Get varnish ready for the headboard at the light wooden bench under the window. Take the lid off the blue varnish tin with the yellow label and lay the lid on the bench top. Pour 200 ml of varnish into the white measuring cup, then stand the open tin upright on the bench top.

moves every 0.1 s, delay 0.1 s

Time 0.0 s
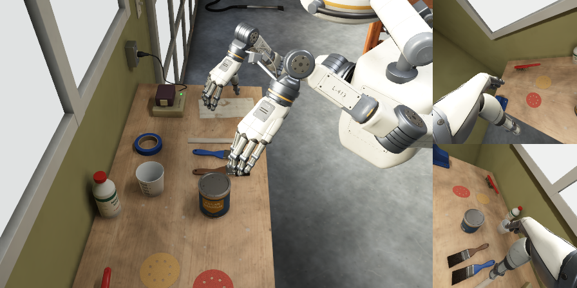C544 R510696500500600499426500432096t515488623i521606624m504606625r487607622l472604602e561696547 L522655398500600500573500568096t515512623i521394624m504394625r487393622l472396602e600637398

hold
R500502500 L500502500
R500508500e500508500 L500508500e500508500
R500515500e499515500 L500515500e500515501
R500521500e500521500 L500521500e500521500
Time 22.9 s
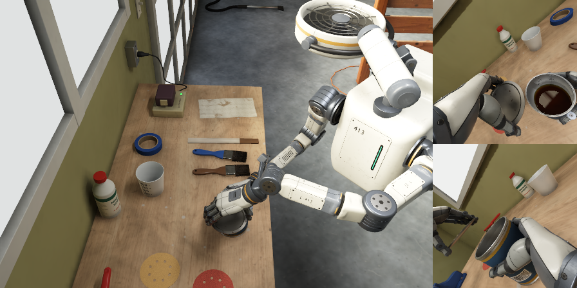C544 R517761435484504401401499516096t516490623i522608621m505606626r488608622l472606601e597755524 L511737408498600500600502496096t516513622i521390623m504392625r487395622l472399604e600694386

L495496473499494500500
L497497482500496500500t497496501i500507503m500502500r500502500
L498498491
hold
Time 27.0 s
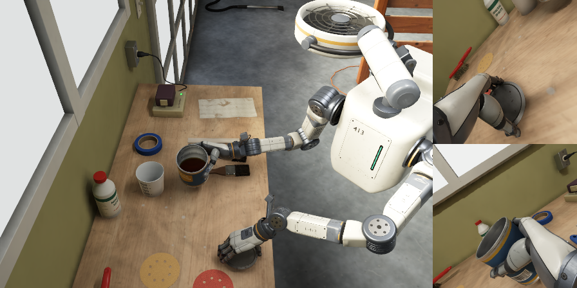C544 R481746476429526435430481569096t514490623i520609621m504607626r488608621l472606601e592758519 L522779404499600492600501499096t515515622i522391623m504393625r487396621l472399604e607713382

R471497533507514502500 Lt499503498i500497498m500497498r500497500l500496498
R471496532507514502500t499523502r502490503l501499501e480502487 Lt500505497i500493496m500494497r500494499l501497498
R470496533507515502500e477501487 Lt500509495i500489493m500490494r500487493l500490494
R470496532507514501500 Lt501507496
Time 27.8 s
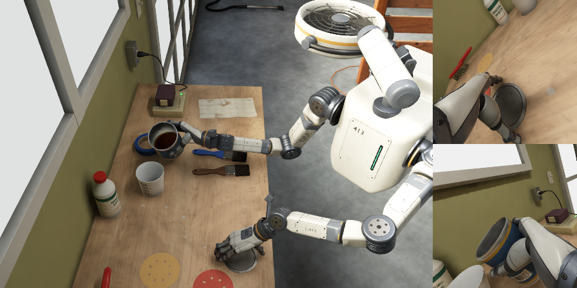C544 R455745503410533473461461584096t515490623i520609621m504607626r488608622l472606601e573759507 L522779404499600492600501499096t515524616i521383619m504381618r487381614l473389598e607713382

R491496494513503497500
R494496489514501496500m501483501r501490502l500499501 Li500496497
R496497486513500496500e491496501
R496497486513500496500e491496501
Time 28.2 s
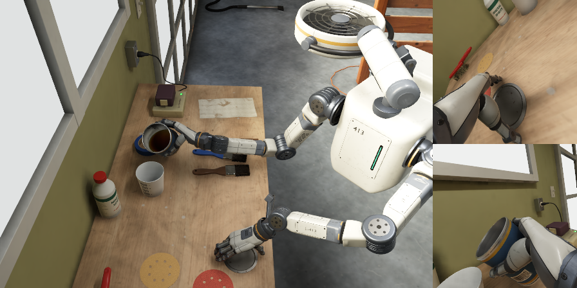C544 R451744501411542484462448576096t515490623i520609621m504607626r487608621l471607600e567757505 L522779404499600492600501499096t515524616i521382619m504381618r487381614l472387596e607713382

R497497487512500496500e492496499
R498497489510500497500e493497499
R498498493507500498500
R499499496505500499500
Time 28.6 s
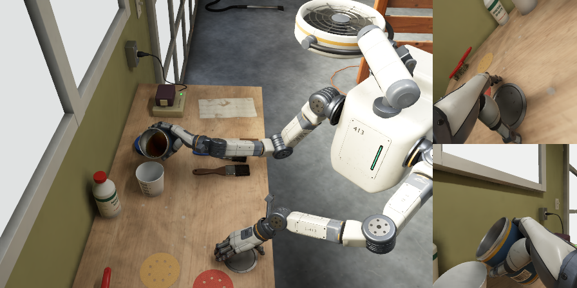C544 R450743495413549491459439567096t516490623i520609621m504607626r487608621l472606601e564755505 L522779404499600492600501499096t515524616i521382619m504381618r487381614l472387596e607713382

hold
hold
hold
Rt496523502i501487503l500499501 L500495500
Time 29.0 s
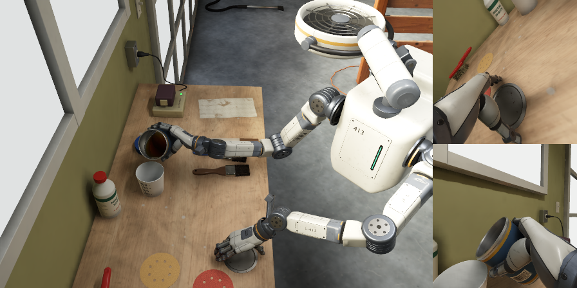C544 R450743495413549493459437566096t516490623i520609621m504607626r487608621l472606601e563755505 L522779405499600492600501499096t515524616i521382619m504381618r487381614l472387596e607713382

L500489500
Ri502486503m501482501r502489503l500501499 L500480501500500501500
L499472502
Rt495523502i501486504l499500500 L498462502500500501500
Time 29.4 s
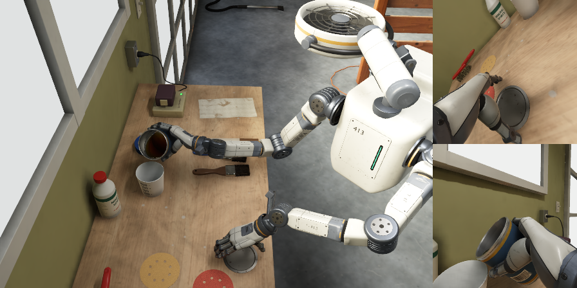C544 R450743495413549493459437566096t516490623i521608621m504607626r488607622l472606601e563755505 L522773405498600492600502499096t515524616i521382619m504381618r487381614l472387596e607711381

L497455503500500502500
L495450505501500502500e498473497
L494449507502500502500e496472500
L494449507501501502500e497475501
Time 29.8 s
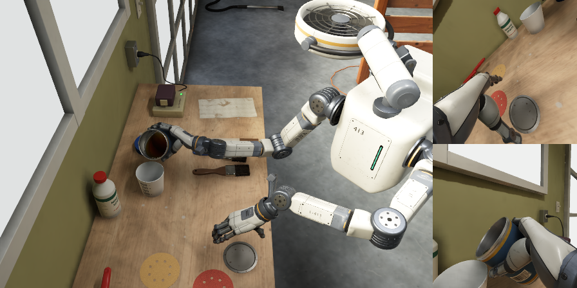C544 R450744495413549493459437566096t516490623i521609621m504607626r488607622l471606602e563755505 L520752406495600492600505500096t515524616i521382619m504381618r487381614l472387596e607701379

L493449507501501502500e496476504
L491451508502500503500e494476507
R500498499 L488453511502500503500
Rr501490502l501500500 L484456516501500503500
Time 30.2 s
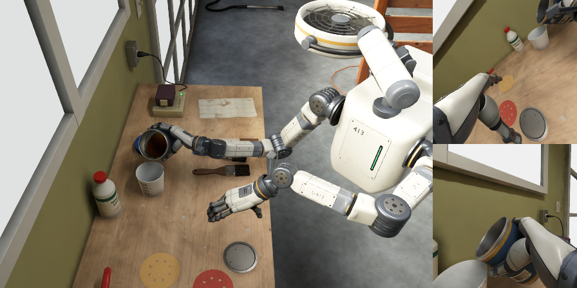C544 R450744495413549493459437566096t516490623i521609621m504607626r488607622l471606602e563756505 L515728411490599495600509499096t515524616i521382619m504381618r487381614l472387596e604688382

L480459519502500504500l500498498e486477522
L476463522502500505500e486477526
L475465523502500505500e485478531
L477470522502500505500e487481531
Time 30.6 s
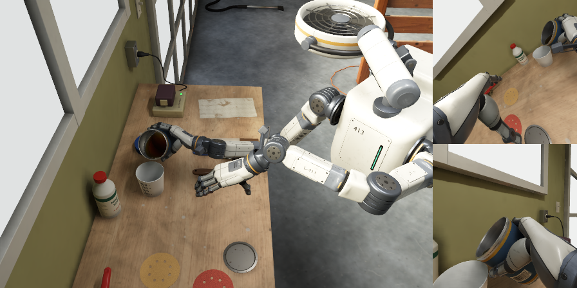C544 R449743495413549493459437566096t516490623i521609621m504607626r488607622l472606601e563755504 L505711420484599498599516499096t515524616i521382619m504381618r487381614l473387596e597678394

L481475518502500505500e490488527
L486482512
L491489507501500502500
L496494503
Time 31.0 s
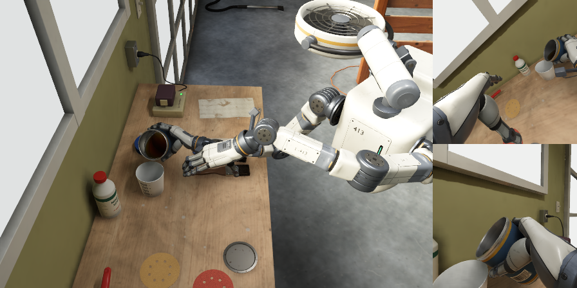C544 R449743495413549493459437566096t516490623i521609621m504607626r488607622l472606601e563755505 L498703426480598500598520500096t515524616i521382618m504381618r487381614l473387596e594675404

hold
Rt494523502i501487503r502490502l499499501
hold
hold
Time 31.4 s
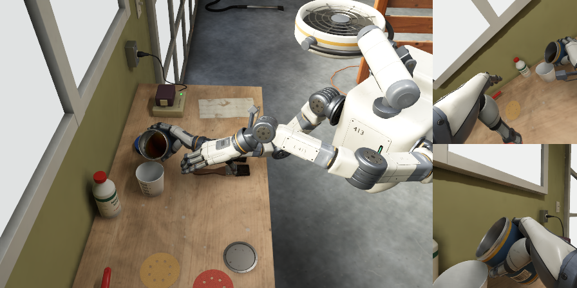C544 R449743495413549493459437566096t515490623i521609621m504607626r488608622l472606601e563755505 L498702426480598500598520500096t515524616i521382618m504381618r487381614l473387596e594675404

R501499500
hold
hold
hold
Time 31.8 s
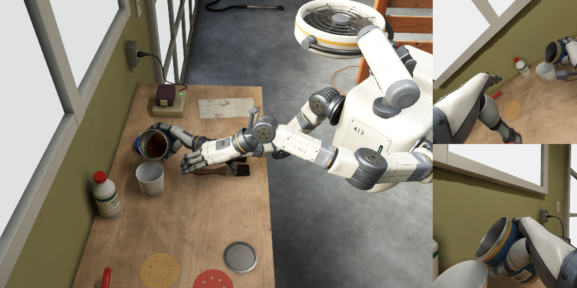C544 R450743495413549493459437566096t515490623i521609621m504607626r488608622l471606601e563755505 L498702426480598500598520500096t515524616i521382618m504381618r487381614l473386595e594675404

hold
hold
hold
hold
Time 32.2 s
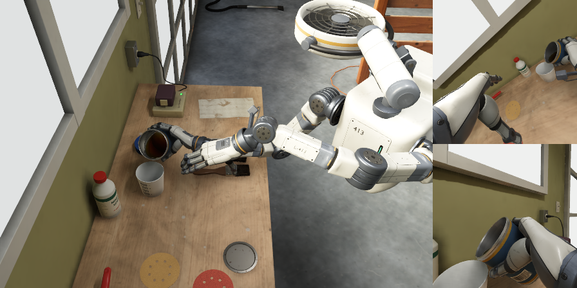C544 R450743495413549493459437566096t515490623i521609621m504607626r488608622l471606601e563755505 L498702426480598500598520500096t515524616i521382618m504381618r487381614l472386595e594675404

hold
hold
hold
hold
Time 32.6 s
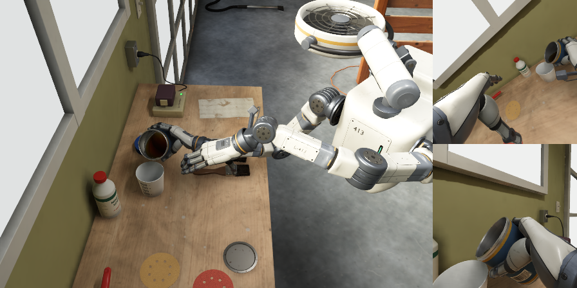C544 R450743495413549493459437566096t515490623i521609621m504607626r488608622l471606601e563755505 L498702426480598500598520500096t515524616i521382618m504381618r487381614l472386595e594675404

hold
hold
hold
Rt495523502m501483501r501490502l500498501
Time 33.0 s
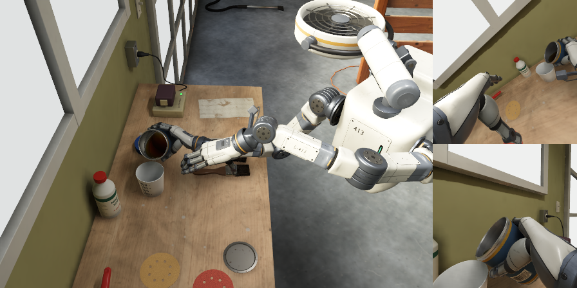C544 R450743495413549493459437566096t515490623i521609621m504607626r488608622l471606601e563755505 L498702426480598500598520500096t515524616i521382618m504381618r487381614l472386595e594675404

hold
hold
Ri501487504l500501500
hold
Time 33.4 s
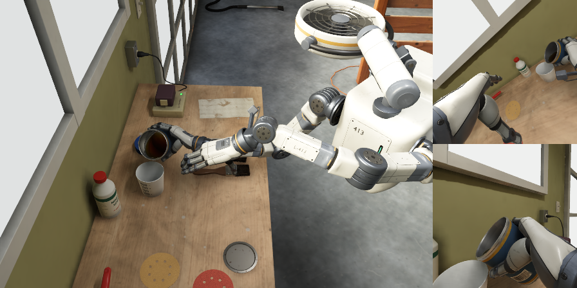C544 R450743495413549493459437566096t515490623i521609621m504607626r488608621l471605602e563755505 L498702426480598500598520500096t515524616i521382618m504381618r487381614l472386595e594675404

hold
Rl500497502 Li500497497
hold
hold
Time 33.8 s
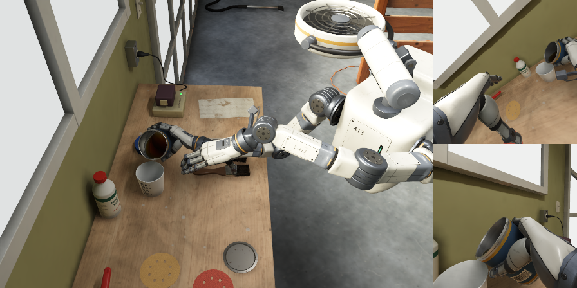C544 R450743495413549493459437566096t515490623i521609621m504607626r488608621l471605602e563755505 L498702426480598500598520500096t515524616i521382618m504381618r487381614l472386595e594675404

hold
hold
hold
hold
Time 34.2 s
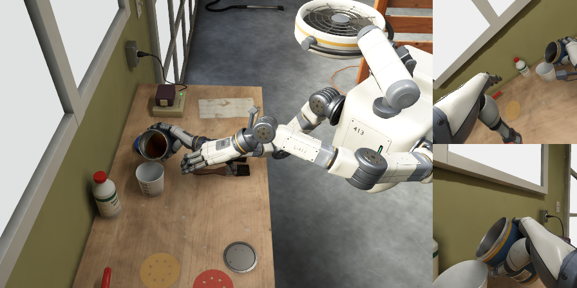C544 R450743495413549493459437566096t515490623i521609621m504607626r488608621l471605602e563755505 L498702426480598500598520500096t515524616i521382618m504381618r487381614l472386595e594675404

hold
hold
hold
hold
